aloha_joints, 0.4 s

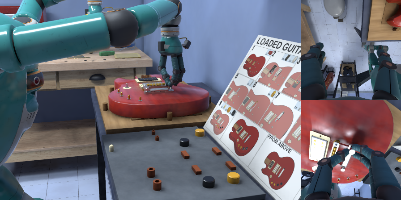R joints 124 27 -73 60 -86 99 -60, 579 26 940, 1 -5 -100, 51 -86 5, 6, tips 0 -12 145, 12 11 146, -12 11 146. L joints 112 121 -63 121 -63 102 -59, 341 417 1026, 0 0 -100, 0 -100 0, 126, tips 0 75 145, 12 -74 147, -12 -74 147. Torso joints 379. Base. Camera 366 -1059 1209, 13 95 -29, 99 -13 0
[1.960, 2.117, -1.092, 2.106, -1.093, 1.787, -1.034, 1.00, 0.000, 0.075, 0.145, 0.012, -0.074, 0.147, -0.012, -0.074, 0.147, 2.172, 0.473, -1.273, 1.049, -1.497, 1.733, -1.055, 0.04, 0.000, -0.012, 0.145, 0.012, 0.011, 0.146, -0.012, 0.011, 0.146, 0.379, 0.000, 0.000, 0.000]

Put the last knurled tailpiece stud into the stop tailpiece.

[1.960, 2.117, -1.092, 2.105, -1.093, 1.787, -1.034, 1.00, 0.000, 0.075, 0.145, 0.012, -0.074, 0.147, -0.012, -0.074, 0.147, 2.168, 0.472, -1.275, 1.047, -1.499, 1.729, -1.057, 0.00, 0.000, -0.005, 0.143, 0.012, 0.006, 0.144, -0.012, 0.005, 0.144, 0.379, 0.000, 0.000, 0.000]
